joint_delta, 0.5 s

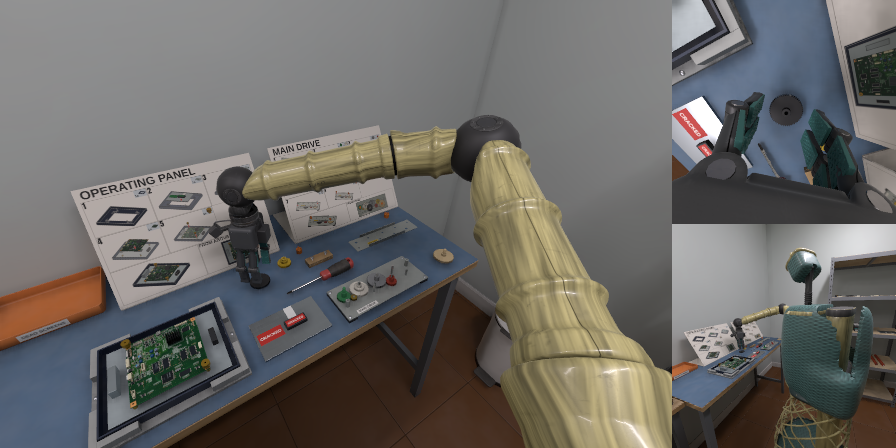R joints 106 29 71 101 102 77 5, 735 -25 66, -1 0 -100, 89 -45 0, 60. Torso joints 590. Base. Head -20 35. Camera 133 -30 605, 77 -27 -58, -33 -94 0

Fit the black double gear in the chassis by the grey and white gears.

R493500495499492492500464 B500500500
